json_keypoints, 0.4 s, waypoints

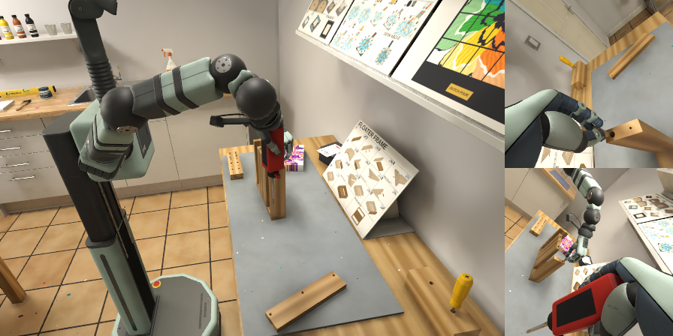R 513 -352 473, 4 14 -99, 34 93 15, 25, tips -17 18 96, 18 51 103, 6 61 105, -12 60 102. L 588 -70 276, 0 0 -100, -54 84 0, 2, tips 13 -32 105, 20 -46 106, 6 -48 105, -8 -34 53. Base. Camera 447 -993 816, 4 85 -53, 99 -8 -7
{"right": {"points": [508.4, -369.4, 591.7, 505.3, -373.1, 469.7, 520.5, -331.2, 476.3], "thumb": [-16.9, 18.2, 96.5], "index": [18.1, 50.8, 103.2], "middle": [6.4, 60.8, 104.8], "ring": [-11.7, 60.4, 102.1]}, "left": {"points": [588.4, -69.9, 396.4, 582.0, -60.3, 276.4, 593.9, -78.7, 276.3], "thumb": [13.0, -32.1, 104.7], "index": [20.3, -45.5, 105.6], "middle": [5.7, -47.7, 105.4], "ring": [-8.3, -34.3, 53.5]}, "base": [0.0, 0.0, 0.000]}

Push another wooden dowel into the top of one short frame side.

{"right": {"points": [508.2, -369.6, 592.3, 507.7, -366.5, 471.5, 517.8, -338.5, 475.9], "thumb": [7.7, 63.7, 79.1], "index": [17.0, 29.9, 92.5], "middle": [5.1, 45.1, 98.8], "ring": [-9.7, 50.7, 99.4]}, "left": {"points": [587.4, -68.4, 396.5, 581.5, -59.5, 276.6, 592.5, -76.5, 276.5], "thumb": [13.1, -33.5, 104.3], "index": [20.1, -45.1, 105.5], "middle": [5.5, -46.0, 104.2], "ring": [-8.3, -34.3, 53.6]}}
